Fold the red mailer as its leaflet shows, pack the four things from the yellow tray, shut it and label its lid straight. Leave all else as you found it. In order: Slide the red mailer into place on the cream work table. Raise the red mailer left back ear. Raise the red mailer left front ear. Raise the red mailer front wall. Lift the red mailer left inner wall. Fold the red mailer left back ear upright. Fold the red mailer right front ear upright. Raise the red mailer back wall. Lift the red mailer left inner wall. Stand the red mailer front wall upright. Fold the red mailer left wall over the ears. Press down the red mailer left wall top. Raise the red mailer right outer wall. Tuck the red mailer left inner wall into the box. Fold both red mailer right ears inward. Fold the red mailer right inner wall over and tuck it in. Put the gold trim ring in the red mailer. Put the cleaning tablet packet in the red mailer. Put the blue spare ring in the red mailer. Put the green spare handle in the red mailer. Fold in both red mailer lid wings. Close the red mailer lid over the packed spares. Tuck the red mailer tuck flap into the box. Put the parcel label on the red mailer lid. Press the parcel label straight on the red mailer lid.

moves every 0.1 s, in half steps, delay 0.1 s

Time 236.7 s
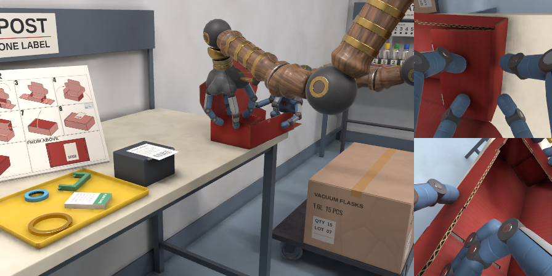C517 R557590608446550432421497561152t500447678i475500612m499618673r517500647e678541593 L520577571518595524515522404063t500542679i542499678m500459678r458500679e567537472

L504508500i500501500
L501504497498500501500i499501500
hold
L501506497496500502500m499499500
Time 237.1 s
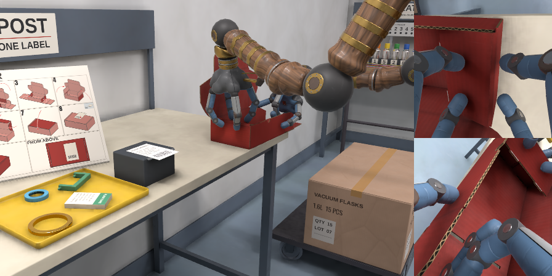C517 R557590608446550432421497561152t500447678i475500612m499618673r517500647e678541593 L521579572512598517515515402065t500542679i544499679m502457679r458500679e566536474

L501516502489502508500i498502500
L500528509481504515500m498500500
L499536507479502516500i498501500m499501500
L500538500483500514500
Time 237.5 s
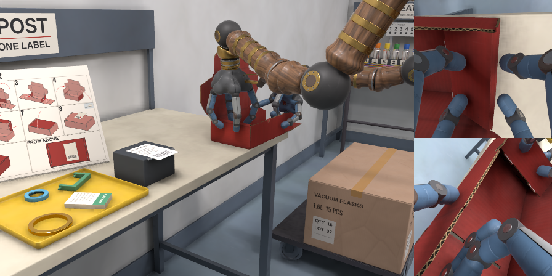C517 R557590608446550432421497561152t500447678i475500612m499619673r517500647e678541593 L521582572507599510513509401066t500542679i543500679m501456679r458500679e565535476

L500538496489500508500i498501500m500502499
L499534494494500506500e495498503
L498530492
R501500497 L498524492
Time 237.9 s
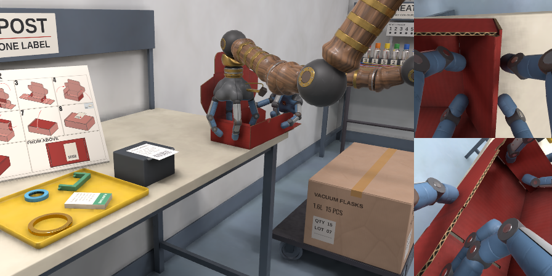C517 R557590608446550432421497561152t500446678i475500612m499618673r517500647e678541593 L520590572500600500512500401064t500542679i542500679m500458679r458500679e564534479

L500514496
hold
L501500497
Lm499500501
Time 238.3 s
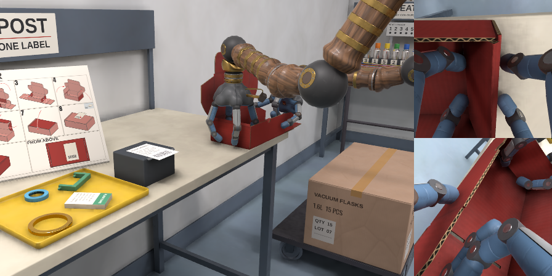C517 R557590608446550432421497561152t500447678i475500612m500618673r517500647e678541593 L520593572500600500512500401064t500542679i541500679m500458678r458500679e565534478

Lt500497500m500502501r502500500
L499504494t500495500i499500500m500504500r505500500
L497506490t500495500m500500499
Lt500495500m500499500r505500500
L499500494t500495500r505500500
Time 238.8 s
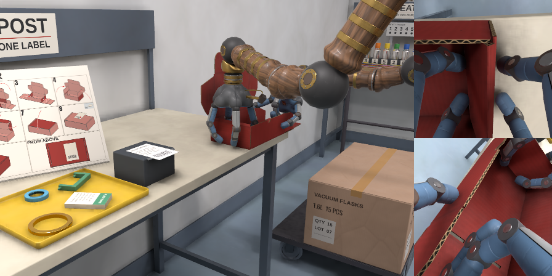C517 R557590608446550432421497561152t500446678i475500612m500618673r517500647e678541593 L519594571500600500512500401058t500537679i541500679m500459679r462500679e565535477

Lt500495500r505500500
L498500496t500495500i500501500r505500500
Lt500495500r505500500
Lt500495500r505500500
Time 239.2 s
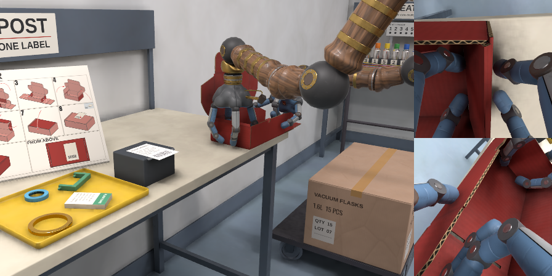C517 R557590608446550432420497561152t500447678i475500612m500618673r517500647e678541593 L519594570500600500512500401053t500531679i541499679m501458679r468500679e565535477

Lt500495500r505500500
Lt500495500r505500500
Lt500495500r505500500
Lt500495500r505500500
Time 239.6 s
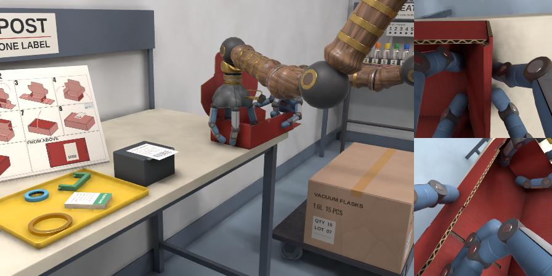C517 R557590608446550432420497561152t500446678i475500612m500618673r517500647e678541594 L519594570500600500512500401046t500524679i542499679m501458679r474500679e565535477

Lt500494500r505500500
L501498497t500500499r505500500
Lt500501499r506500500
Lt500497499i498501499m499503499r502500499
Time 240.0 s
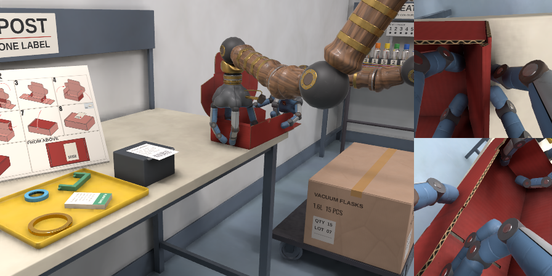C517 R557590608446550432421497561152t500446678i475500612m500618673r517500647e678542593 L519594570500600500512500401044t500522679i542499679m501458679r478500680e565535477

Lt500486495i484501494m499517494r515500491
Lt500477488i470501486m499531486r528499481
Lt500476485i468501484m499532484r531499478
L503498501500500500500t500478485r527498480
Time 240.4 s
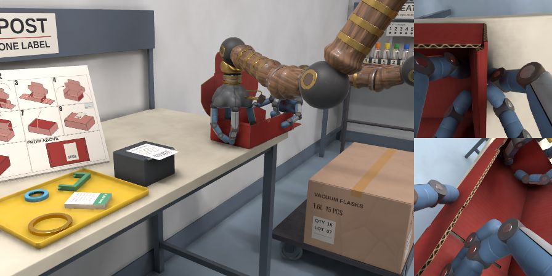C517 R557590609446550433421496561152t500447678i475500612m499619673r517500647e678542593 L518594570500600500512500401023t500514677i528498674m502472675r487502674e565535477

Lt500479486i480504490m498521488r526498482
Li482505491m497520489
Lt500480486
Li482506490
L505500502
